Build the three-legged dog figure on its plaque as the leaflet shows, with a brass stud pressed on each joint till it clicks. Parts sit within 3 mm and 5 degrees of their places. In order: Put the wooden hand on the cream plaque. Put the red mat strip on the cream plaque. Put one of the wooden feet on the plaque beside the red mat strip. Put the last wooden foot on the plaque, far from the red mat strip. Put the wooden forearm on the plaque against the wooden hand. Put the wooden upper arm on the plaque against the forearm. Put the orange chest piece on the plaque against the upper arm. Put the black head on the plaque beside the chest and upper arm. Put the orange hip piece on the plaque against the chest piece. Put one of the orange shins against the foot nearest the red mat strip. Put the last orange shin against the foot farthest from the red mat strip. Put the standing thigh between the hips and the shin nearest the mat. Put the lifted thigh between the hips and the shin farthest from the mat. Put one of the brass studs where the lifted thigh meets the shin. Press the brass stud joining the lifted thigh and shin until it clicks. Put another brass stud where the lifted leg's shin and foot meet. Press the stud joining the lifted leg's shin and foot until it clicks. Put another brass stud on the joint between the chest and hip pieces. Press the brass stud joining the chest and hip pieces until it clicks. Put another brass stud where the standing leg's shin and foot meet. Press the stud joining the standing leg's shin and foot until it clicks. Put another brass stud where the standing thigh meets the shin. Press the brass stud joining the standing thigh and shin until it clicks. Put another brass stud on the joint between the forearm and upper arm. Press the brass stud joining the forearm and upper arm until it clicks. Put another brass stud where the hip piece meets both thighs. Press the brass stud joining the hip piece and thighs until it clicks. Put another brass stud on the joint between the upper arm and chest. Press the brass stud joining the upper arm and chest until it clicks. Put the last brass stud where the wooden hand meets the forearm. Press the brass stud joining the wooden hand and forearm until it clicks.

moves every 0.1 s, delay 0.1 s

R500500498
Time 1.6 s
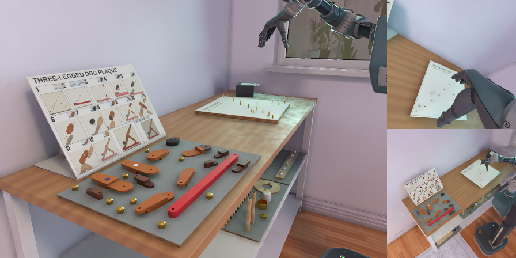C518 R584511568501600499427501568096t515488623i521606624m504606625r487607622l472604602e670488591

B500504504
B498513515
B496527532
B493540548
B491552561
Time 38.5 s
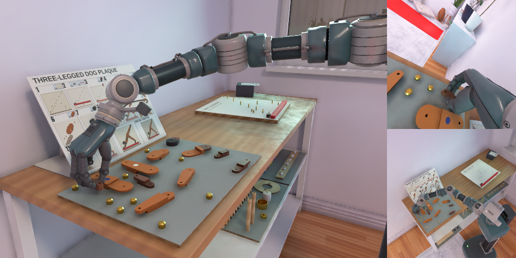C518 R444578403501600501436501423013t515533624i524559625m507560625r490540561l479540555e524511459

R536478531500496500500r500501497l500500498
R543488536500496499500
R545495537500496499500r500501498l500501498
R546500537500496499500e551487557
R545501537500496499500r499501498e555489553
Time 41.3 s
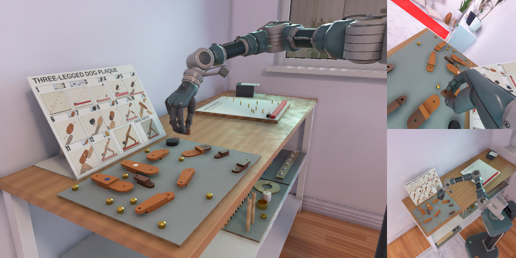C518 R497570473502600501437502422013t515532624i524559625m507560625r490542556l478541551e577502525

B441472449
B437471446
B435470445
B435471445
B437473446
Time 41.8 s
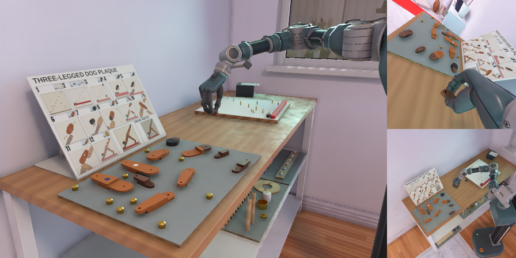C518 R527569529501600502424502435013t515532624i524559625m507560625r490542556l478541551e619501568

B440473448
B445474452
B451477457
B459480464
B467484471
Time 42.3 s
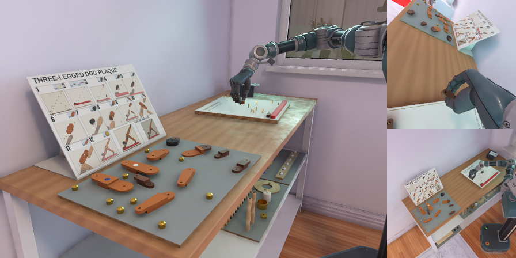C518 R560570576501600500414501448013t515532624i524559625m507560625r490542556l478541551e657502597

B476488479
B486493487
hold
hold
hold
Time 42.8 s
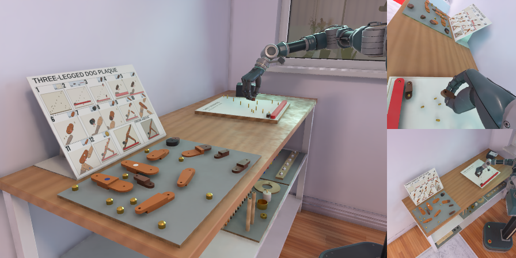C518 R569570586501600500412501452013t515532624i524559625m507560625r490542556l478541551e667502603

hold
hold
hold
hold
hold
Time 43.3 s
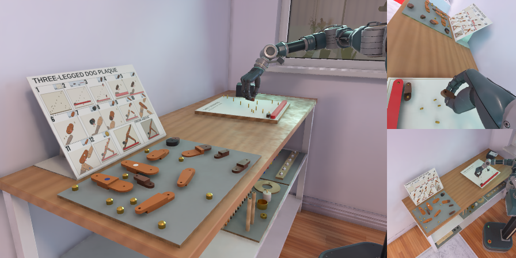C518 R569570586502600500412502452013t515532624i524559625m507560625r490542556l478541551e667502603

R509500508500499500500
R520501518
R532501530500498501500
R539501537500497501500
R545502544500496500500
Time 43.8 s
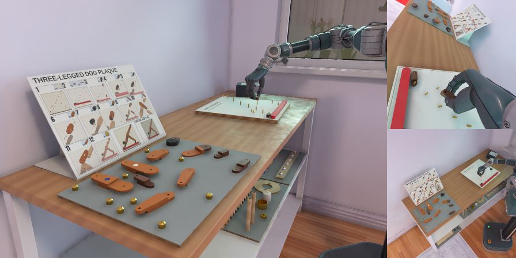C518 R580571597501600500414501450013t515532624i524559625m507560625r490542556l478541551e677502602

R548503547500495500500
R549504548500495500500
R549504547500496501500
R545505543500496500500
R538506537500497500500
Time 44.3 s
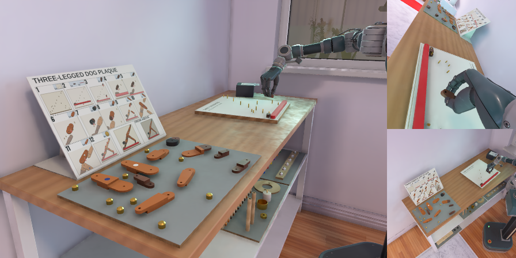C518 R604573621500600500418500443013t515532624i524559625m507560625r490542556l478541551e691507599

R526509525500498500500
R515512514
R506508505501499499500
hold
hold
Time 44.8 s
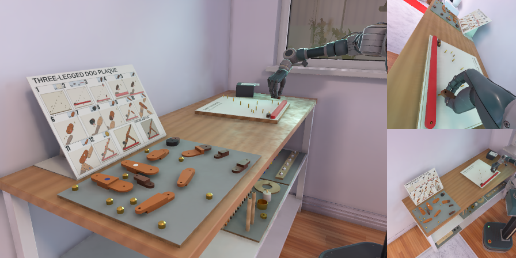C518 R612577629500600500419500441013t515532624i524559625m507560625r490542556l478541551e693509598

hold
hold
hold
R500499498
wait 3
R498504499500501500500
R497508499
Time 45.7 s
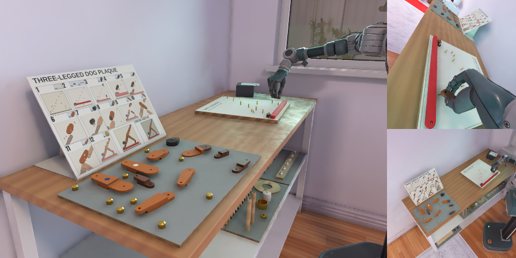C518 R612577628500600500419500441013t515532624i524559625m507560625r490542556l478541551e693509598

R498507499500501500500t503521492r500501500l500501500
hold
hold
hold
hold
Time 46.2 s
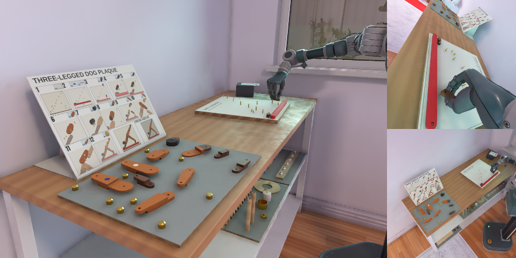C518 R611579629500600500418500442013t516533624i524559625m507561625r490543556l478542551e692510599

R499500499500499500500
R499501499500498500500
R499504498
R499507498
R499509499
R500510499
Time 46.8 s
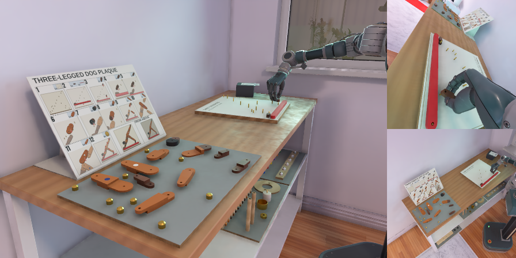C518 R611581629500600500419500441013t516533624i524559625m507560625r490543556l478542551e691511599

R500510498
R499508498
R499505499
hold
hold
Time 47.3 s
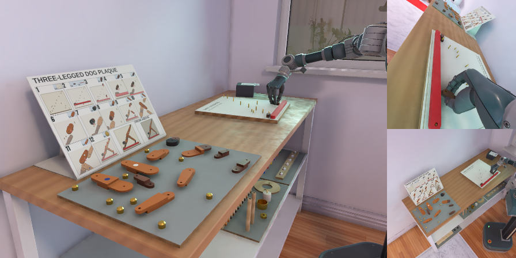C518 R611585629500600500419500441013t516533624i524559625m507560625r490543556l478542551e690513599

Rt501515495i499493498m499492497
Rt500505499i500498499m500497499
Rt500499500i500501500m500501500
Rt500499500m500501500
Rt500499500i500502500m500502500
Rt500498500i500503500m500503500
Rt500496500i500506500m500505500r500499501l500499501
Rt500496500r500499504l500500503
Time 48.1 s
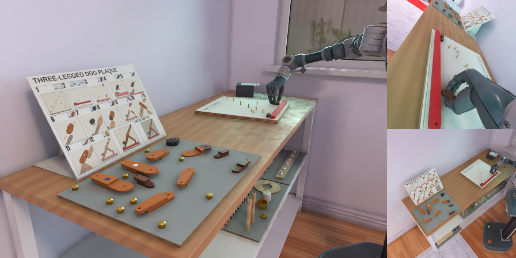C518 R611585629500600500419500441020t516529624i524562625m507564625r490542556l478542551e690513599

Rt499498500i500504500l500499504
Rr500499507l501498506
Rl501498504
R500498498r500499504l500500502
R500495498r500500502l500500501
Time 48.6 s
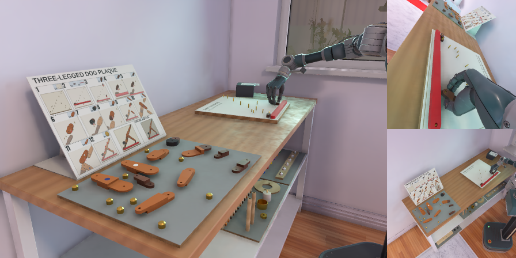C518 R611585629500600500419500441027t515526624i524567625m507567625r490540564l478540558e690513599

R500486498
R498476495500502500500r500500501l501499502
R490472479500506500500l501500501
R481475462500511500500l501500501
R473483449500514500500
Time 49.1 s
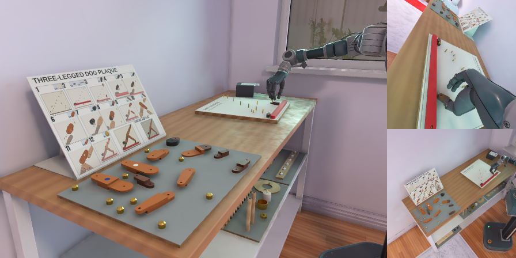C518 R609576624500600500416500445027t515526624i524567625m507567625r490540566l479539559e695507598

R470491442500516500500
R468497439500516500500
R468499440500516500500
R471500445500514500500
R475500451500513500500e469472505
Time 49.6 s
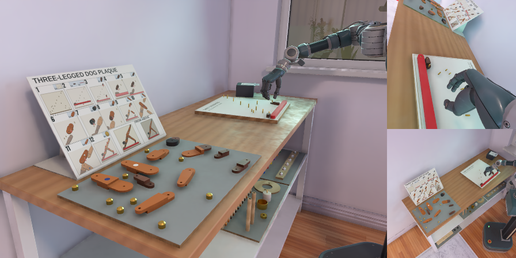C518 R594572595501600501405501470027t515526624i524568625m507567625r490540566l479539560e689491599

R477500454499512500500e470484505
R477500454499512500500e474508507
R477500454499512501500e478525509
R474499451500514501500e470531510
R471499446500516500500
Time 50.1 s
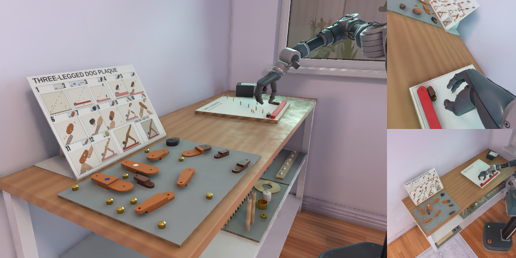C518 R582573572501600500401501490027t515526624i524568625m507567625r490540566l479539560e675495602

R468499441501517500500
R468498439500517501500
R468499438500516501500
R469499438500516500500
R469499438500516500500
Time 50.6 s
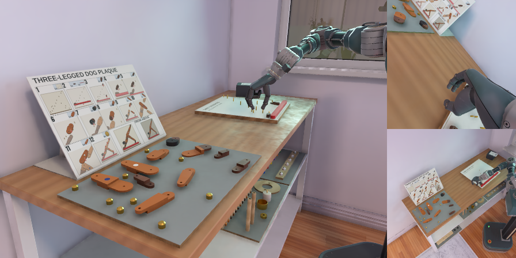C518 R566573542501600500402501518027t515526624i524568625m507567625r490540566l479539560e637506599

R470499438500517500500e418511460
R470499438500516500500e423508450
R470498438500516500500e430507442
R471500438500516500500e439508438
R471500438500516500500e447508433
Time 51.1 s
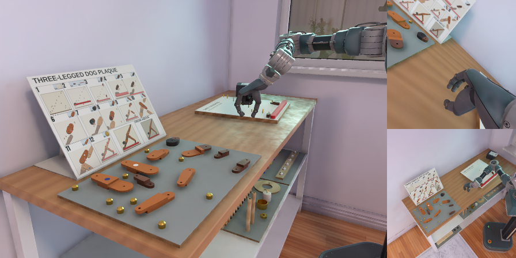C518 R549572511501600500411501545027t515526624i524568625m507567625r490540566l479539560e599511573

R471499439500516500500e456506432
R471499439500516500500
R471500439500515500500
R471502438500515500500
R473506443500515500500
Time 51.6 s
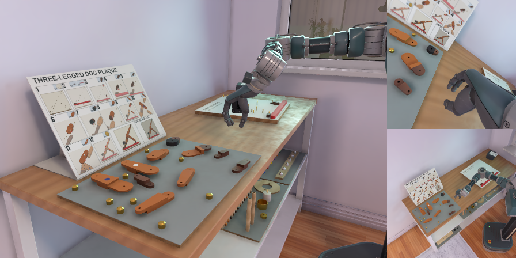C518 R533573481502600500427501568027t515526624i524568625m507567625r490540566l479539560e581514535

R476512450500514500500
R483516464500511501500
R491519480500507501500
R496516493
R499509499e500502492
